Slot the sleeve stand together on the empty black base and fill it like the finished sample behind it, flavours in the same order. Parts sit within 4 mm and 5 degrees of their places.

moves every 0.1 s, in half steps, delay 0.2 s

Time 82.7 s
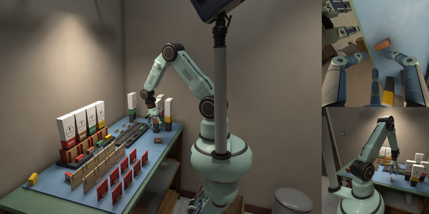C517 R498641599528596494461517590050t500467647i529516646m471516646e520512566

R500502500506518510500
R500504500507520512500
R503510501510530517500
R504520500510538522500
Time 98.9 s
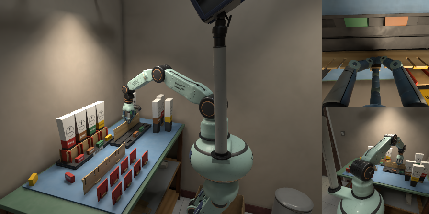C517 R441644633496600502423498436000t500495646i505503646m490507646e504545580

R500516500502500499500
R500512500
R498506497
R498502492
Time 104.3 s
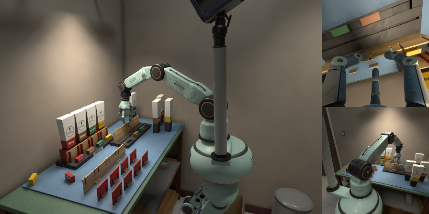C517 R436638623496600500408496461050t500467647i529516647m472517647e501542572

B501528500
B501531500
B500534501
B500536501
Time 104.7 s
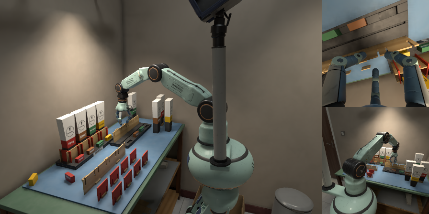C517 R432638612496600500408496461050t500467647i529516647m472517647e497542561

B500537500
B501538500
B501538500
B501538500
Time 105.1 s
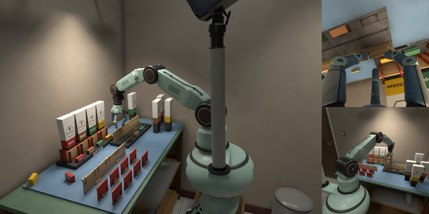C517 R427638596496600500408496461050t500467647i529516647m472517647e492542545

B500537500
B500537501
B500536501
B501533500
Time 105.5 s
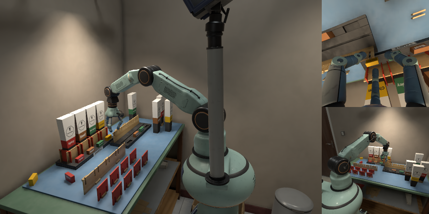C517 R421638581496600500408496461050t500467647i529516647m472517647e487542530

B501531500
B500528500
B500525500
B500522500
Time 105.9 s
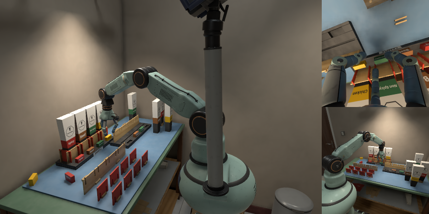C517 R416638568496600501408497461050t500467647i529516647m472517647e482542517

B500518500
B500514500
B500510500
B500506500
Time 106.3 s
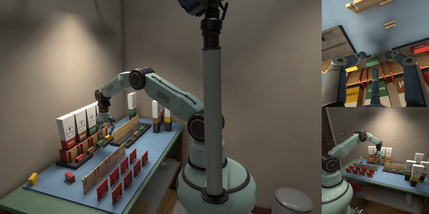C517 R414638560496600501408497461050t500467647i529516647m472517647e479542509

hold
hold
hold
hold
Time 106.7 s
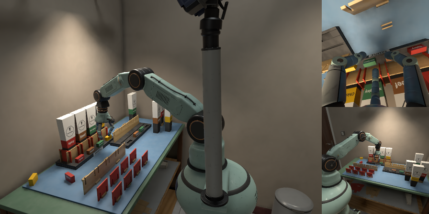C517 R413638559496600501408497461050t500467647i529516647m472517647e479542508

hold
R497502490500518500500
R494504481499538498500
R487506464497556499500
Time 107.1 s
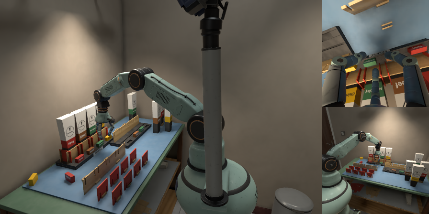C517 R413638558496600501406496465050t500467647i529516647m472517647e479541508

R480510449497566499500
R478512437497570499500
R475512431499570498500
R473512428499570498500
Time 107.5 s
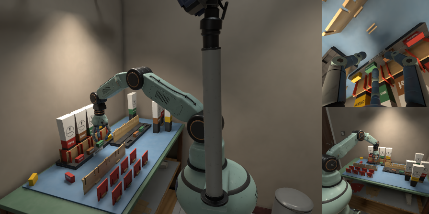C517 R409640548497600500401497511050t500467647i529517647m472517647e476540503

R472516426497570499500
R473516423497572499500
R474514425497570499500
R473514423498572501500
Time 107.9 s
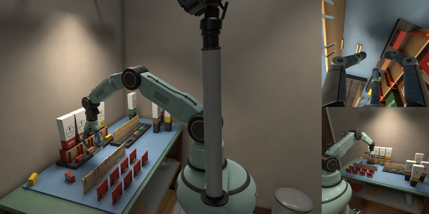C517 R404643532498600500420498560050t500467647i529517647m472517647e472539495

R473516423500572500500
R471514424499570498500
R471514424497572499500
R472516426498572501500
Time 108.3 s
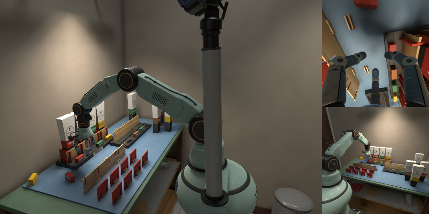C517 R397646515498600501461499592050t500467647i529517647m472517647e468539487

R475516427500570500500
R475514431499570498500
R477512435499570498500
R480512445500566500500
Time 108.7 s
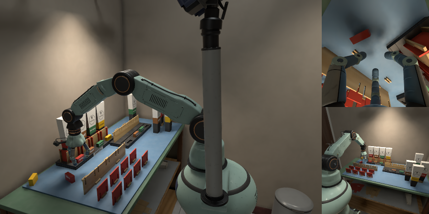C517 R392649499499600500513500599050t500467647i529517647m472517647e465542479

R484510456500558500500
R490508474498544501500
R495508487498530501500
R497512495500514500500
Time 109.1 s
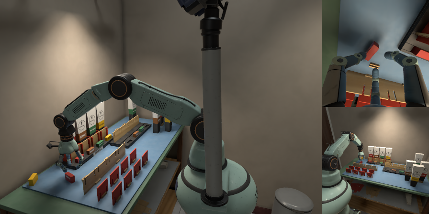C517 R388652490499600500553500585050t500467647i529517647m472517647e462545475

R499518498
hold
hold
R501500502
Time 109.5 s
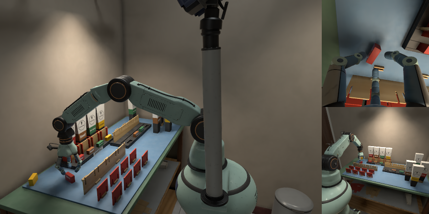C517 R388654489499600500558500581050t500467647i529517647m472517647e461547474

hold
hold
hold
R503516498t500512500i489494500m511493500
R507532496
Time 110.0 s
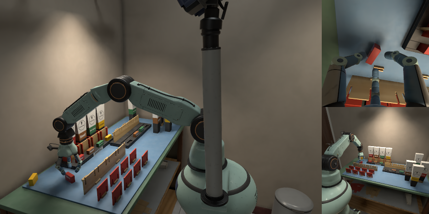C517 R388655489499600500558500581050t500467647i529517647m472517647e462547474

R505538497t500513500i489494500m511493500
R502532499t500504499i496497498m505497498
R501518502t500507497i493495496m508495496
R501508502t500508496i494495496m507494495
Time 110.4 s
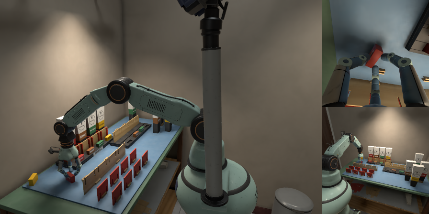C517 R389661489499600500558500581027t500478648i518511647m482511648e460550474

Rt500512495i493494497m508493496
R500502500t500512495i493493497
Rt500513495i494492497m507492496
Rt500514494i494492496m506491496
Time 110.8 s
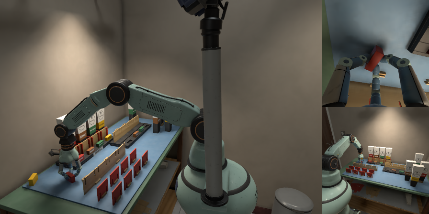C517 R389662489499600500558500581019t500479647i513510645m488510645e460550475

Rt500515494i494491496m507490496
Rt500516493i493490495m507489495
Rt500517493i492489495m508488494
Ri492488494m508487493
Rt500517492i491487494m509486493
R500500500
R500488500
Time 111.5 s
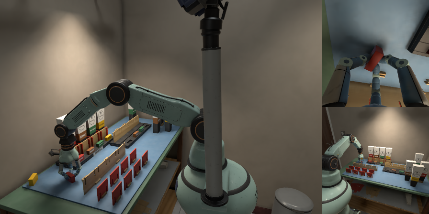C517 R389662489499600500558500581018t500479647i512509644m488509645e460550475

R502474503t500519491i494488494m507486493
R513474523500494500500
R527484547500486500500i495487495m506486494
R539490570499472498500
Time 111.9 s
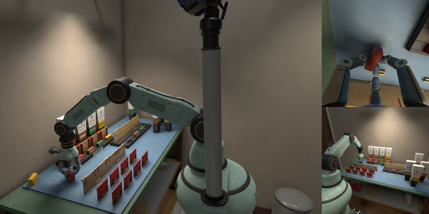C517 R390658490499600500557500582017t500478647i511509644m489508645e462547475

R548490585499460498500
R557490597499450498500i496487495m504485495
R557490601499448498500
R560490606499446498500
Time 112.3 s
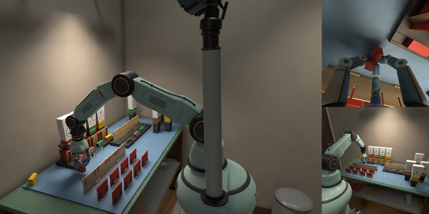C517 R400656508500600500532500595017t500478647i511509645m489508645e466542485

R558492607499444498500i497487495
R558492607499442498500
R559492604498444497500
R559490604498444497500
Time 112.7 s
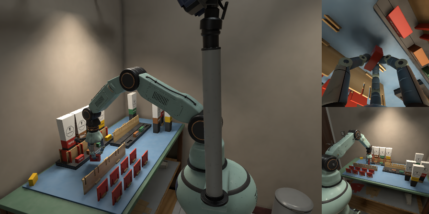C517 R413654531501600499491501600017t500478647i511508645m488508645e473539497

R557492605499444498500
R558492607499442498500
R557492605497442499500
R560492606497440499500t500521490i498487496
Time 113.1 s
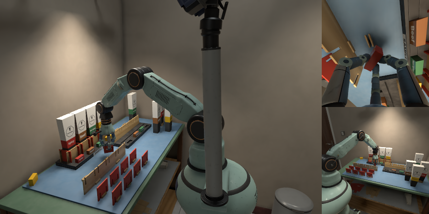C517 R426652554503600499451503587017t500478647i511508645m488508645e480541508

R560494606497440499500
R557494605497440499500
R556496599497440499500
R545498580499452498500
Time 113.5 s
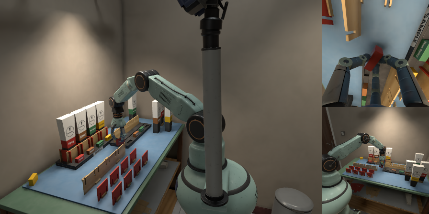C517 R439651577504600498418505557017t500478647i512508645m489508645e487548520

R533502559499466498500
R518510531499480498500
R505516509
R500514500
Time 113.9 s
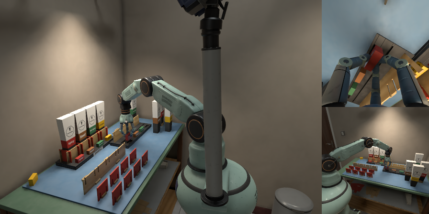C517 R447651591506600498406506533017t500478647i512508645m489508645e491555527

hold
hold
hold
R500500500510500501500
R503502501518498504500
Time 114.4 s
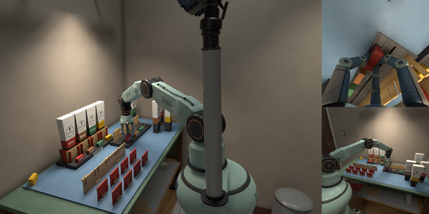C517 R447653591506600498406507532017t500478647i512508645m489508645e491556527

R503504498521498500500
R500510496519500496500
R497514495
R498514497503500498500
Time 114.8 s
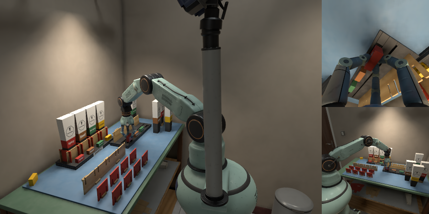C517 R447654591506599510405502532017t500478647i512508645m489508645e490549524

R500512496
R500508496
R499506498495500503500
R499508503489500504500
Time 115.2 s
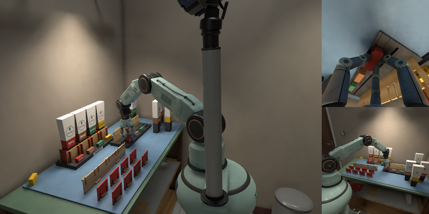C517 R447657590507599513405502532017t500478647i512508645m489508645e489550523

R501512506482500505500
R502512508481498506500
R500506504487498505500
R501502502495500503500
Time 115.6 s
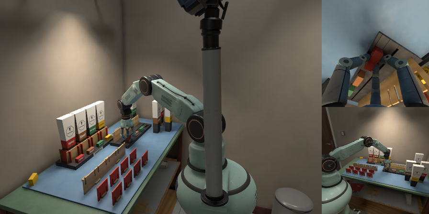C517 R447659591504600504405503532017t500478647i512508645m488508645e491556527

Rm504486495
hold
hold
hold
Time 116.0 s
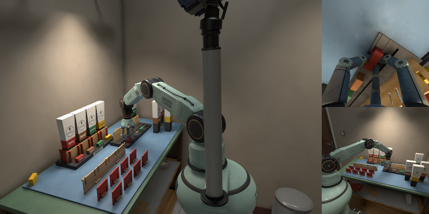C517 R447659591502600500405502532018t500478647i512508645m488508645e491557528

hold
R501502502
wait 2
Rt500516493i496494497m505494497
Rt500505498i499497499m501496499
Rt500499500i501500500m499500500
R498502501t500496500i503501500m497501500
Rt500495500i505502500m495502500
Rt500493499i511505501m488505501
Rt500496499i510504501
Rt500500499
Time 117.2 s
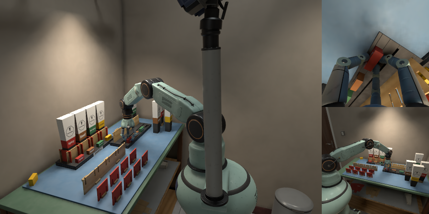C517 R447659591502600500405502532026t500473647i515511645m485510645e491557528

Rt500502500i503501501
hold
hold
hold
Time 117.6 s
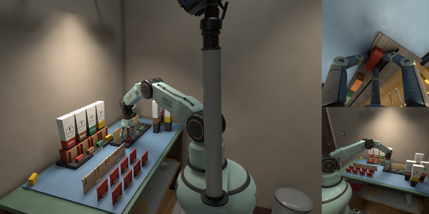C517 R447659591502600500405502532040t500472646i524514646m476514646e491557528

R500484500t500494500i506503500m494503500
R500468500t500490500i509505500m491505500
R500460500i508504500
R498466497500502500500
R486474476499514503500
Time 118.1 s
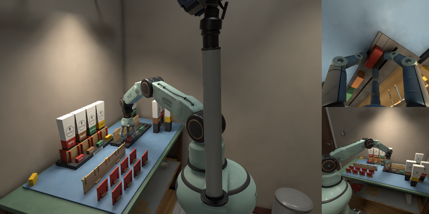C517 R447655591502600500405502532054t500465647i530518647m470518646e492554527

R470480450500528504500m499500500
R452482424499542507500
R440480405496554509500
R435478397494560510500
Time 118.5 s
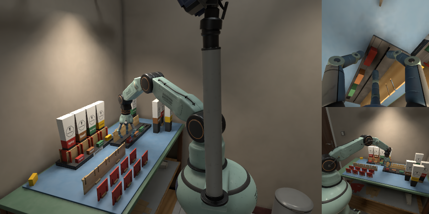C517 R441649581498600500413499549060t500462646i533519647m467519646e490545522

R436478396494560510500
R434478395494562510500
R432480396493560511500
R432482396490560510500
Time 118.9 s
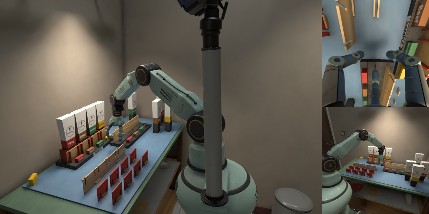C517 R428645562491600499439495579060t500462646i533519647m467519646e485534509

R431484399490562510500
R427486399488562511500
R426486402485562511500
R424490403484562512500
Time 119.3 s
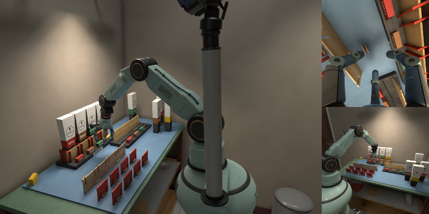C517 R413641539483598498481498598060t500462646i533519647m467519646e481528498

R423492404484562512500
R419494406481564511500
R415496410478564510500
R411502412478564510500
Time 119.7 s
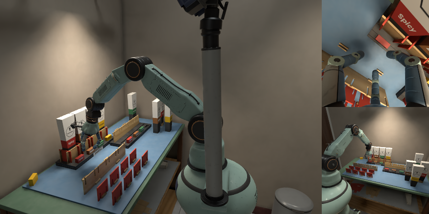C517 R395639518473596497526510596060t500462646i533519647m467519646e476528488

R408506414476564511500
R404512419475566512500
R403520426472566511500
R401534434472564511500
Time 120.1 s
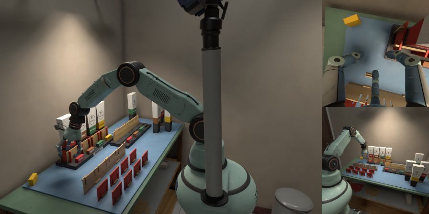C517 R376639499464593496566528570060t500462646i533519647m467519646e468536479

R402544445472560511500
R418558461474552510500
R443562480479540507500
R468550493489522504500
